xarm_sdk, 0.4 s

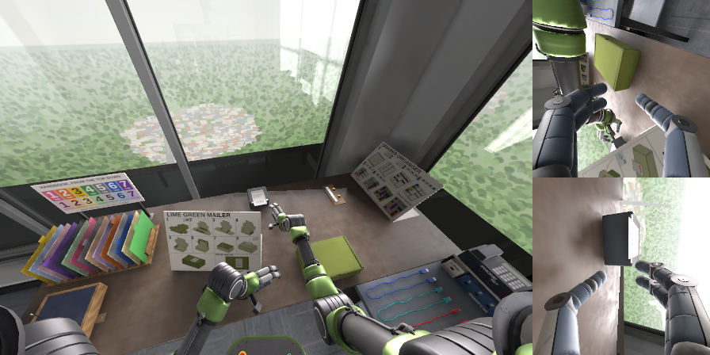R 706 -52 81, 85 42 -32, 29 14 95, 40, tips 0 -29 146, 12 28 147, -12 27 146. L 336 -29 182, 35 -75 -56, -23 51 -83, 39, tips 0 29 146, 12 -28 147, -12 -28 146. Base. Camera 116 -2 896, 73 -2 -69, -2 -100 0
right.set_servo_cartesian([706.4, -51.6, 81.3, 108.9, 0.0, 116.6])
right.set_gripper_position(267)
right.move_thumb(0.0, -29.2, 145.5)
right.move_index(11.5, 27.6, 146.9)
right.move_middle(-11.5, 27.4, 146.2)
left.set_servo_cartesian([336.2, -28.5, 181.8, -123.9, 0.3, -155.0])
left.set_gripper_position(266)
left.move_thumb(0.0, 29.0, 145.6)
left.move_index(11.5, -27.7, 146.7)
left.move_middle(-11.5, -27.5, 146.5)
base.move(0.0, 0.0, 0.0)

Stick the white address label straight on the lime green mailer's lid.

right.set_servo_cartesian([721.2, -24.0, 78.8, 109.0, 0.0, 116.6])
right.set_gripper_position(201)
right.move_thumb(0.0, -24.2, 145.5)
right.move_index(11.5, 21.5, 146.9)
right.move_middle(-11.5, 23.5, 147.2)
left.set_servo_cartesian([336.0, -28.2, 180.7, -123.9, 0.3, -155.0])
left.set_gripper_position(265)
left.move_thumb(0.0, 28.5, 146.1)
left.move_index(11.5, -27.3, 146.2)
left.move_middle(-11.5, -27.1, 146.4)
